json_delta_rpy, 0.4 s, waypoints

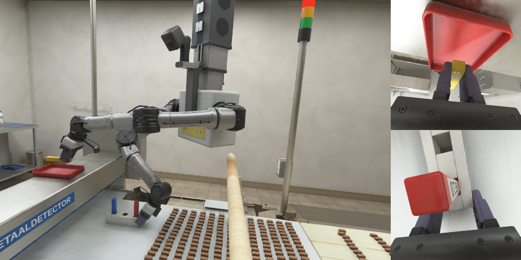R 365 23 935, 35 -36 -87, -72 -70 0, 50. L 640 -192 1207, 35 -27 -90, 61 79 0, 17. Base. Camera 734 884 1515, -59 -79 -16, -80 59 6

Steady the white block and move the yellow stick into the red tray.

{"right": {"position": {"x": 0.2, "y": 0.2, "z": 0.3}, "rotation": {"roll": 0.0, "pitch": 0.0, "yaw": -0.1}, "grip": 0.43}, "left": {"position": {"x": 0.2, "y": 1.0, "z": -7.5}, "rotation": {"roll": -0.1, "pitch": 0.1, "yaw": 0.1}, "grip": 0.01}}
